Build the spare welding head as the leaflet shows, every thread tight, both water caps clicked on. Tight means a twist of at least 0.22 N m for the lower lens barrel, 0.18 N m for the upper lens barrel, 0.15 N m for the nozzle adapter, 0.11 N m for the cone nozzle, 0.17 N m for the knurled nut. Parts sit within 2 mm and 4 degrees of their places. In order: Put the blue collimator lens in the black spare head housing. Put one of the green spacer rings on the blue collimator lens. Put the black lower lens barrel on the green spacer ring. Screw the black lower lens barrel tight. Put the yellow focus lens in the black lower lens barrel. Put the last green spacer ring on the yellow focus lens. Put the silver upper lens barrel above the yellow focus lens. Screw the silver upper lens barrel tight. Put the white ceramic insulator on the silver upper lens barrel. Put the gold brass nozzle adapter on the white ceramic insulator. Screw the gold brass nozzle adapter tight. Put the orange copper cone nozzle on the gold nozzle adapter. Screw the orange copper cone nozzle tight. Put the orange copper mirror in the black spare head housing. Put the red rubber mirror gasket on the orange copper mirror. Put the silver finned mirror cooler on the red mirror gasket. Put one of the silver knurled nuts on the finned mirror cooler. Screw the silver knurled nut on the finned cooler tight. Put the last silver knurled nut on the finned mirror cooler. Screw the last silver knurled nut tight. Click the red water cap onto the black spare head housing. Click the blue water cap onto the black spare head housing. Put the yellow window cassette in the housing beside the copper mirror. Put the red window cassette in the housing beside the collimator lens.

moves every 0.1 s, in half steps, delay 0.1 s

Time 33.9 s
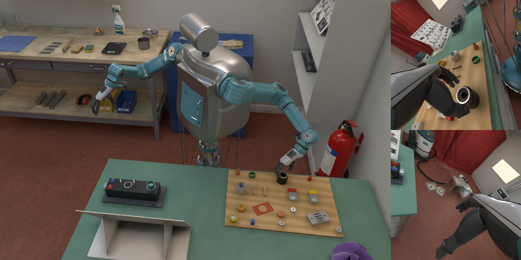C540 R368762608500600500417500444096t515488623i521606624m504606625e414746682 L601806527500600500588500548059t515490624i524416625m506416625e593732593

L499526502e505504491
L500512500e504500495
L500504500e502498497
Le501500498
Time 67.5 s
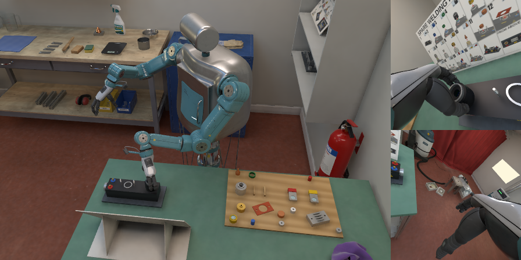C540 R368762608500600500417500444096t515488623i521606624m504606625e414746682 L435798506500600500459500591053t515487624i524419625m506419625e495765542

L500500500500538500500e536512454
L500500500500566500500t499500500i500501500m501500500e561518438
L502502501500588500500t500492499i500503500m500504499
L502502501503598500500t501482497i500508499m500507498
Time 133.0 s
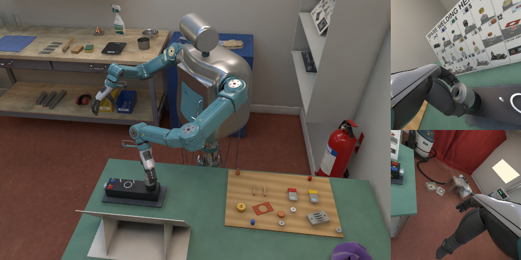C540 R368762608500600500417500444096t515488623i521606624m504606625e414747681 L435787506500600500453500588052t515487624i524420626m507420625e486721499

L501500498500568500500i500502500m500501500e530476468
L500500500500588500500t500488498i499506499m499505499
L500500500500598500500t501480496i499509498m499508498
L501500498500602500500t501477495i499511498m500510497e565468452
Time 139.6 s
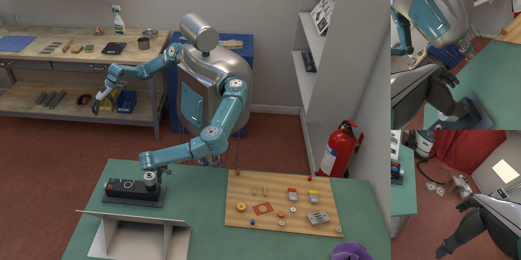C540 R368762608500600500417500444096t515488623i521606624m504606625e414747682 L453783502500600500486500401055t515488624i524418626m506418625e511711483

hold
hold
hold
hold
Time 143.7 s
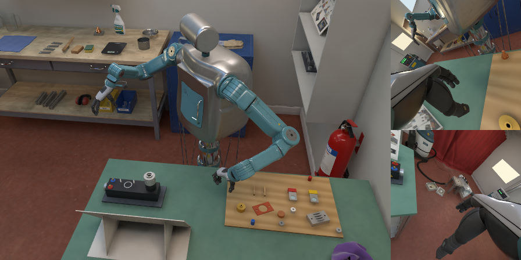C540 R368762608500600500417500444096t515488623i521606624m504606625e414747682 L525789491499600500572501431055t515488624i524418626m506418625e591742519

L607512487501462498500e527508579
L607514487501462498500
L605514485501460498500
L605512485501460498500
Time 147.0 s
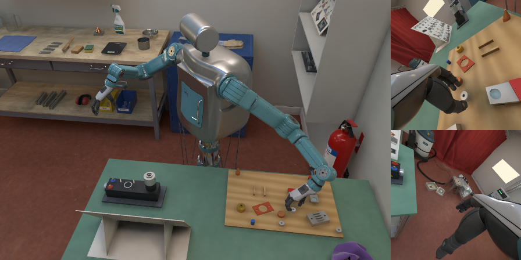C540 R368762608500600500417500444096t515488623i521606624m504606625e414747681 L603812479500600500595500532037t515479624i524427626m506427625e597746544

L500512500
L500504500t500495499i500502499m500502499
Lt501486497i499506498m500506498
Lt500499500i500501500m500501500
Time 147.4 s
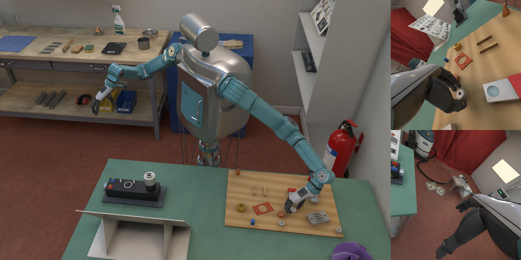C540 R368762608500600500417500444096t515488623i521606624m504606625e414747681 L603815479500600500595500531031t515476624i524431625m506430625e596747542

Lt500496500i500503500m500502500
Lt499502501i501501501m500501501
L502502501t500499501i500503501m500503501
Lt500498501i500503501m500504501
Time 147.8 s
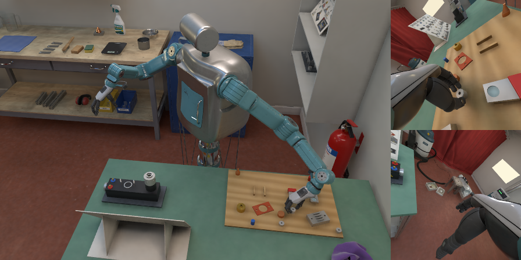C540 R368762608500600500417500444096t515488623i521606624m504606625e414747681 L603816479500600500595500532023t515471624i524434625m506433625e596747542

L500502500i500505500m500504500
L500504500t500496500i500507500m500505500
Lt500497499i500503499m500502499
L500504500t501490497i499504498m500503498
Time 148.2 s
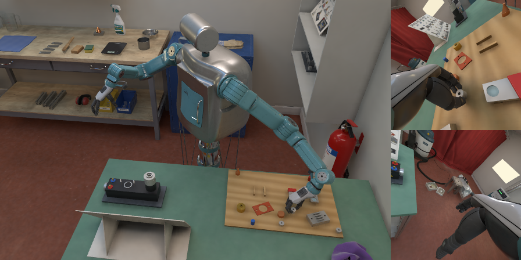C540 R368762608500600500417500444096t515488623i521606624m504606625e414747682 L603816479500600500595500531019t515471625i524437626m506437626e596747542

L500500500t501484495i499507497m500506497
L493478499
L480452500i499508498
L447444499m499507498
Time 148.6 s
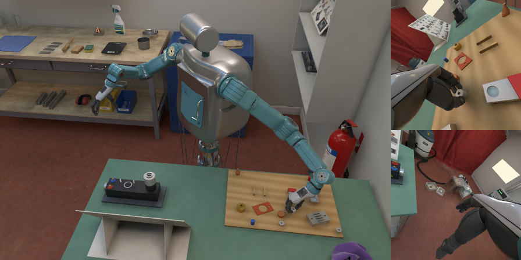C540 R368762608500600500417500444096t515488623i521606624m504606625e414747681 L602815479500600500595500532017t515469624i524438625m507437625e597747543

L414452496t502485496
L395464495i498508497
L390474495e494510521
L390478495
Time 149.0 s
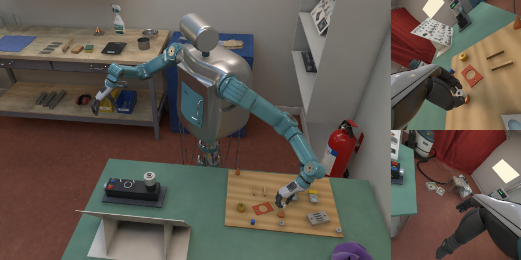C540 R368762608500600500417500444096t515488623i521606624m504606625e414747681 L587804478501600500595499532016t515469624i524438626m506438625e597747551

L390478495
L388478497
L388480497
L390480495
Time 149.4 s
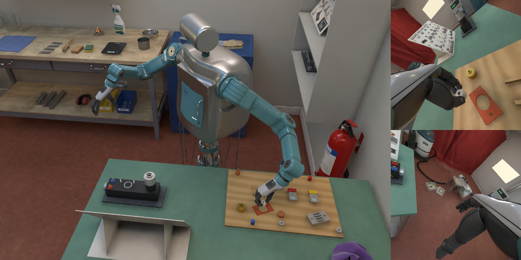C540 R368762608500600500417500444096t515488623i521606624m504606625e414747681 L563799478501600500595499532016t515469624i524438625m506438625e595750552

L388478497
L389478500
L391478504
L390478508
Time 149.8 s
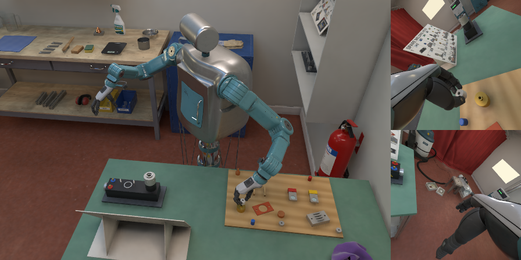C540 R368762608500600500417500444096t515488623i521606624m504606625e414747681 L539795477501600500595500532016t515469624i524438625m506438625e592753546

L390478511
L391476514
L392476518e455524450
L392476522e447526451
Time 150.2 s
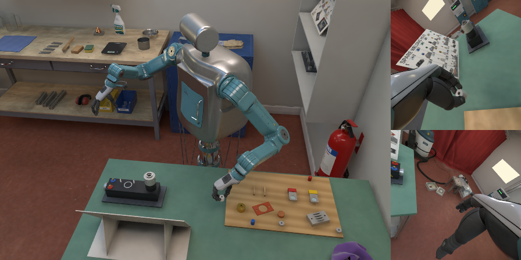C540 R368762608500600500417500444096t515488623i521606624m504606625e414747681 L516790479501600500595499532016t515469624i524438625m506438625e585757536

L394478526
L394478529
L394478532
L396476536
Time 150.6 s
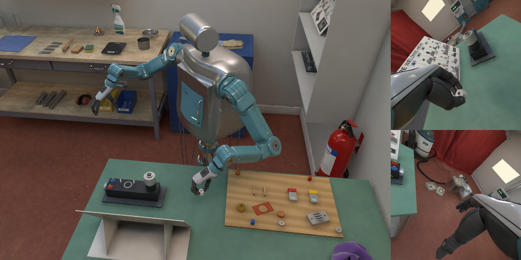C540 R368762608500600500417500444096t515488623i521606624m504606625e414747681 L493786485501600500595499532016t515469624i524438625m506438625e573762525

L396476539e409522464
L397476541e400522473
L395476540e395516479
L396478539
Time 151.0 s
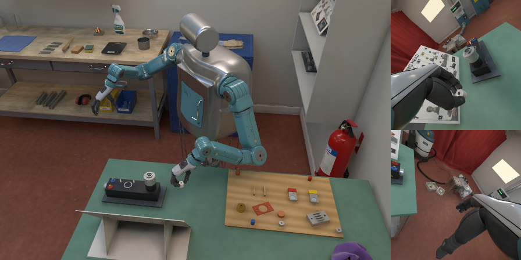C540 R368762608500600500417500444096t515488623i521606624m504606625e414747681 L471781493501600500595500532016t515469624i524438625m506438625e554767517

L398478540
L398478540
L402478538
L420482531
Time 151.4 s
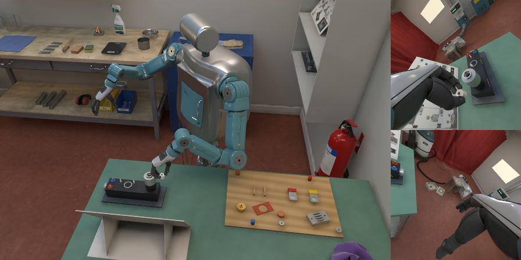C540 R368762608500600500417500444096t515488623i521606624m504606625e414747681 L449776501501600500595500532016t515469624i524438625m506438625e531767515

L444486523
L473492512
L492498504
hold
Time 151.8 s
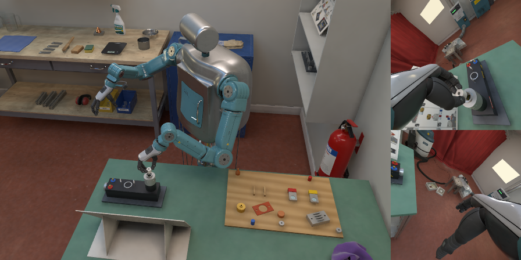C540 R368762608500600500417500444096t515488623i521606624m504606625e414747681 L436773506500600500595500532016t515469624i524438625m506438625e518766516

hold
hold
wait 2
L498514499500500497500
L496526499499500494500
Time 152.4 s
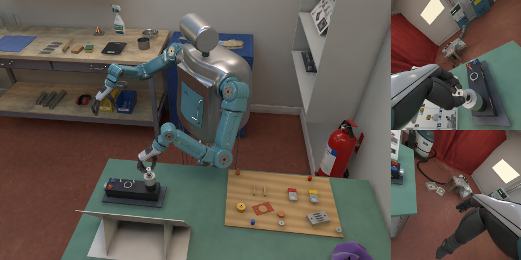C540 R368762608500600500417500444096t515488623i521606624m504606625e414747681 L436773506500600500595500532016t515469624i524438625m506438625e518766516

L497526500
L500518500
L500516500
L500516500
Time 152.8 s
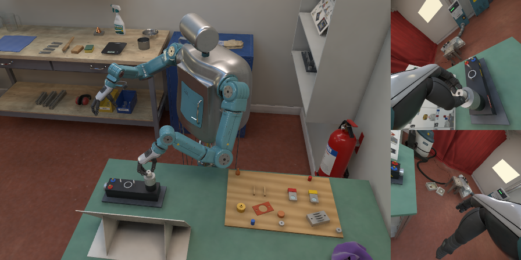C540 R368762608500600500417500444096t515488623i521606624m504606625e414747682 L435778506503600500595498532016t515469624i524438625m506438625e519766517

L500510500
hold
hold
L500502500500504497500t501492498i499504499m500503499
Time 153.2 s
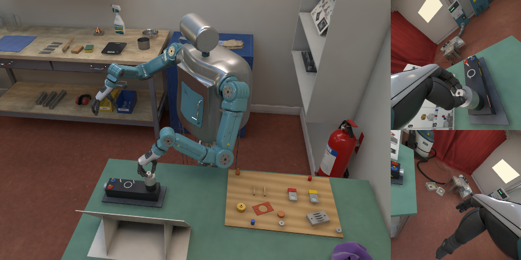C540 R368762608500600500417500444096t515488623i521606624m504606625e414747681 L435780506502600499595498532016t515469624i524438625m506438625e520767517

L500500500501506498500t499500500i500501500m500501500
L500500500500504500500t500501500i500499500m500499500
Lt500501500i500498500m500498500
Lt500502500i500498500m500497500
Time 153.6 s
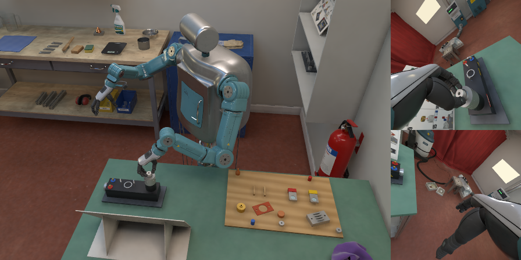C540 R368762608500600500417500444096t515488623i521606624m504606625e414747681 L435780506503600499596497529019t515471625i524437626m506437625e519767516

Lt500502500i500497500m500497500
Lt500504500i500496500m500496500
Li500497500
Lt500502500
L501498498i500499500
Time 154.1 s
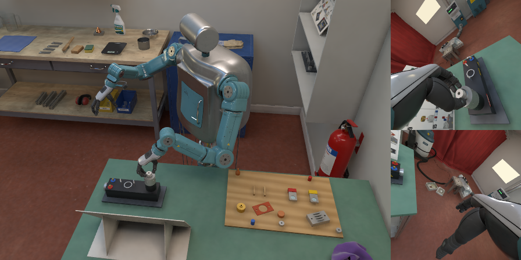C540 R368762608500600500417500444096t515488623i521606624m504606625e414747682 L435780506503600499596497529027t515474625i524432625m506432625e520767516

L507476498500502500500t500506500i500494500m501494500
L515454497500504500500t500509500i500491500m501491500
L551462489500508500500
L588486482502508501500
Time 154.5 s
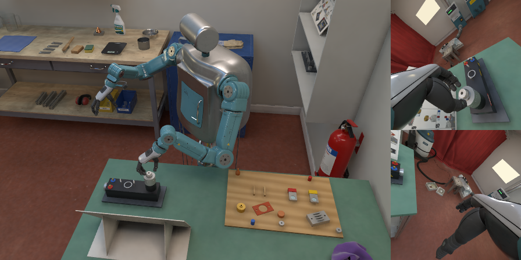C540 R368762608500600500417500444096t515488623i521606624m504606625e414747681 L437775506503600499596498528037t515479625i524427626m506427625e519765515

L607510477502508501500
L610522476500508500500e613506504
L608526478500508500500e617500512
L608528478501508498500e619492519
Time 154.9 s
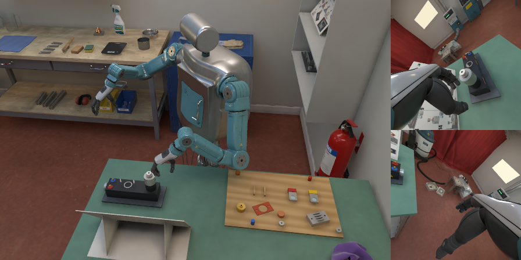C540 R368762608500600500417500444096t515488623i521606624m504606625e414747682 L457775501502600499598499522046t515483625i524423626m507423625e539767513

L608528478501508498500e618484528
L607526477500508500500e613478537
L607528477500508500500e604476545
L608528478501508498500e593474552
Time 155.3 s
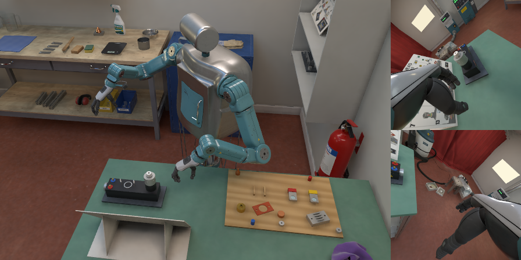C540 R368762608500600500417500444096t515488623i521606624m504606625e414747682 L480781497501600499599499516046t515484625i524423626m507423625e565764519

L608528478501508498500e581472555
L607528477500508500500e570472557
L607528477500508500500e558472555
L607528477500508500500e549472551
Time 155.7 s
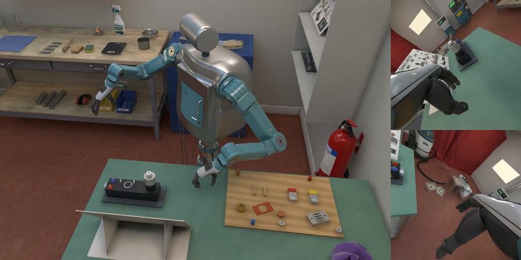C540 R368762608500600500417500444096t515488623i521606624m504606625e414747682 L503787492500600500600500509046t515484625i524423626m507423625e583758531

L607528477501508498500e541474545
L607530479500508497500e532478537
L604534480498508499500
L597540479500508500500
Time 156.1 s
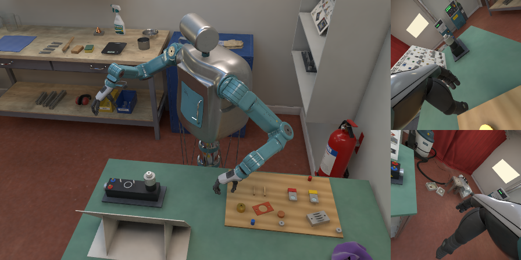C540 R368762608500600500417500444096t515488623i521606624m504606625e414747682 L526793487500600500600500503046t515484625i524423626m507423625e592753541

L571544484501508498500
L543544490501506498500
L518528496
L506510499498502499500
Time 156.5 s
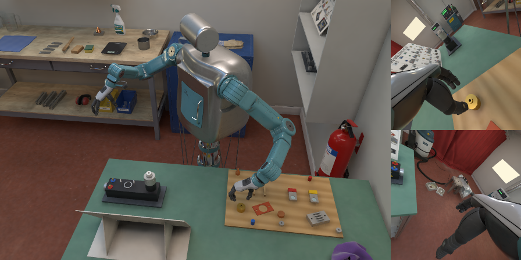C540 R368762608500600500417500444096t515488623i521606624m504606625e414747681 L542801484500600501600500498046t515484625i524423626m507423625e594751544

hold
hold
hold
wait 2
L500520500
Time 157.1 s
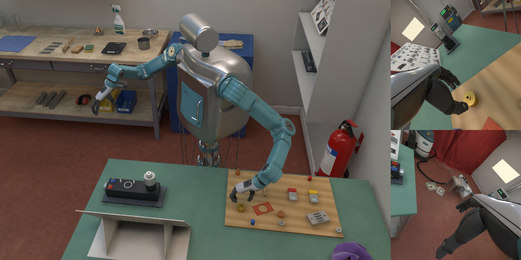C540 R368762608500600500417500444096t515488623i521606624m504606625e414747681 L543803483500600500600500497046t515484625i524423626m507423625e594751544

L500540500
L500550500
L497550500
L499540502
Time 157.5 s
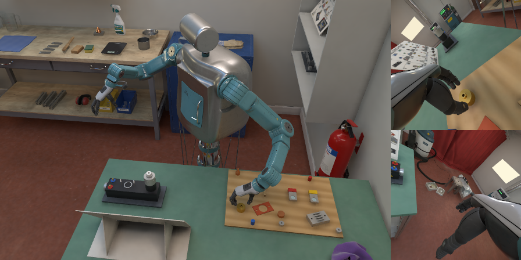C540 R368762608500600500417500444096t515488623i521606624m504606625e414747681 L543810483500600500600500497046t515484625i524423626m507423625e592753544

L500526500
hold
L500502500
hold
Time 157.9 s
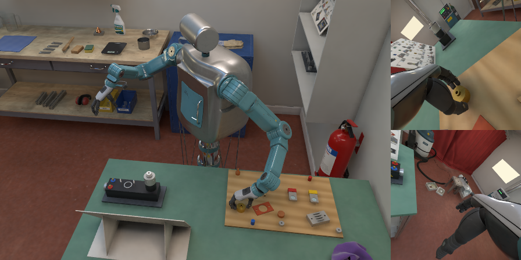C540 R368762608500600500417500444096t515488623i521606624m504606625e414747681 L542816483500600500600500497046t515484625i524423626m507423625e590755544

hold
L501502498t500493500i500506500m500505500
hold
L500502500m500505500
L500502500t500495500i499501500m500505500
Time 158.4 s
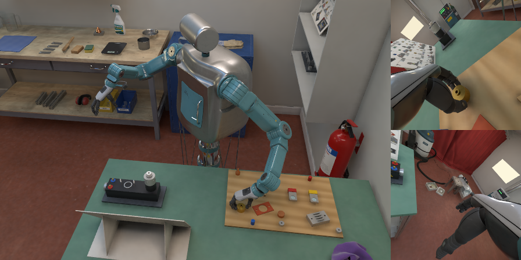C540 R368762608500600500417500444096t515488623i521606624m504606625e414747681 L543816483500600500600500497036t515478625i524427626m507427625e590755544

L500504500t500500499m500505500
Lt500495499i499504499m500502499
L502504501t501487497i499508498m499505498
L502502501t502479495i499511498m499508497
L500484500500494500500t502479494i499511498m499509497
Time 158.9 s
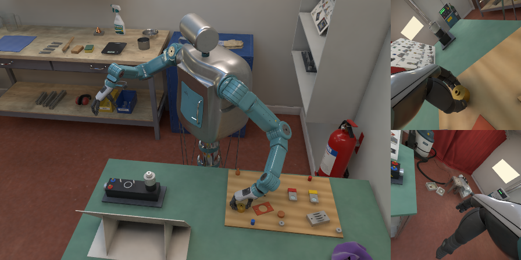C540 R368762608500600500417500444096t515488623i521606624m504606625e414747681 L543816483500600500600500497034t515477624i524429625m507429625e590755544

L493464499500488500500
L473450499500476500500t502480495i499512497m500509497
L448446498500468500500
L424446497500466500500
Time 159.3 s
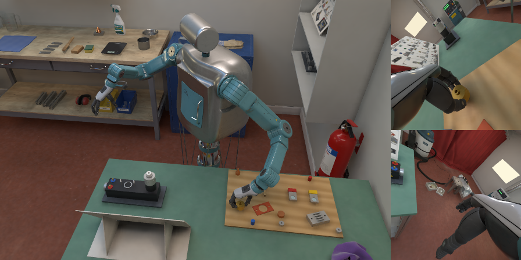C540 R368762608500600500417500444096t515488623i521606624m504606625e414747681 L540810483500600500600500507032t515476624i524428626m506429625e591754547

L407450496500468500500e471526492
L400456495500466503500e458536485
L400460495500464503500e449540481
L398460497500462500500e440542473
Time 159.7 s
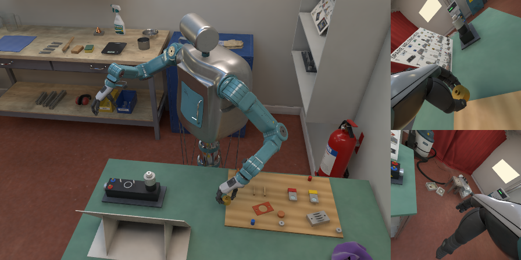C540 R368762608500600500417500444096t515488623i521606624m504606625e414747681 L522800483500600500595500531032t515476624i524429625m506430625e586759545

L397460499500462500500e428542469
L398460501499464502500e417542466
L398458504499464502500e406540465
L400456508502462501500
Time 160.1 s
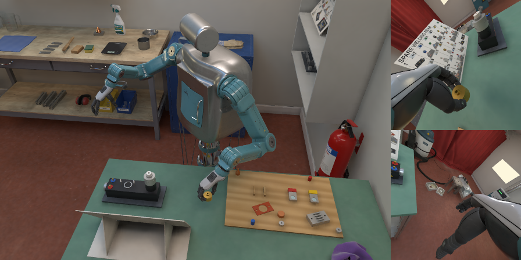C540 R368762608500600500417500444096t515488623i521606624m504606625e414747681 L500792482501600500583500555032t515476624i524429625m506430625e571769539

L402456512502462501500
L404458516500462500500
L408456520497462500500
L412456525499462502500
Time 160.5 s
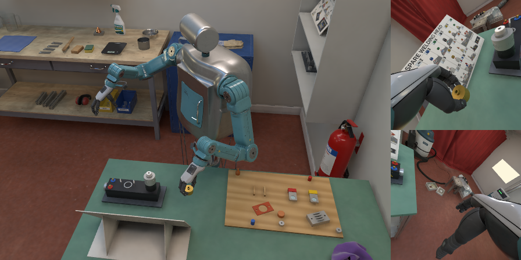C540 R368762608500600500417500444096t515488623i521606624m504606625e414747681 L479783485500600501564499576032t515476624i524429625m506430625e547775532

L415456531500464500500e393490478
L419456536500464500500e396480477
L422456538500462500500e379482522
L418458543500464500500e357480579
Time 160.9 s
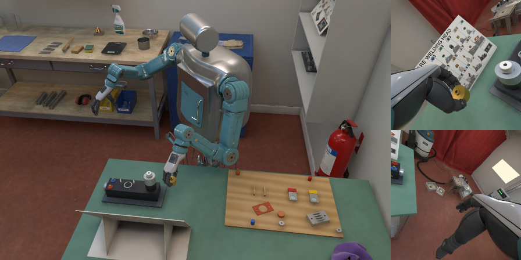C540 R368762608500600500417500444096t515488623i521606624m504606625e414747681 L461773491500600500541500591032t515476624i524429625m506430625e524773528

L415460551500466500500e363468598
L426472546500468500500e400464577
L458486525500480500500e448476541
L487498507
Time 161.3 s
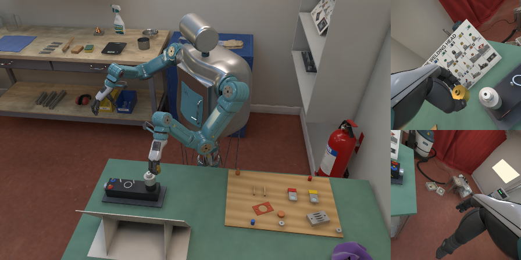C540 R368762608500600500417500444096t515488623i521606624m504606625e414747681 L444765501500600500516500599032t515476624i524429625m506430625e497767545

hold
hold
hold
L492506504498508499500e507504491
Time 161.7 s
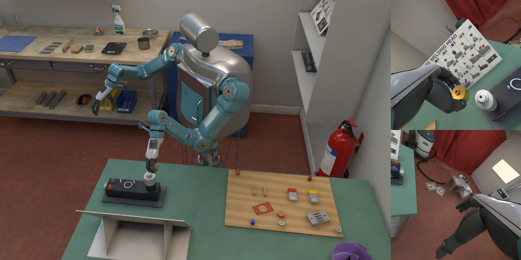C540 R368762608500600500417500444096t515488623i521606624m504606625e414747681 L442765502500600500513500599032t515476624i524429625m506430625e495766546

L483514509498518499500e516506479
L476520514500524500500e521508476
L475522516500526500500e520508475
L478520516500524500500e517506478
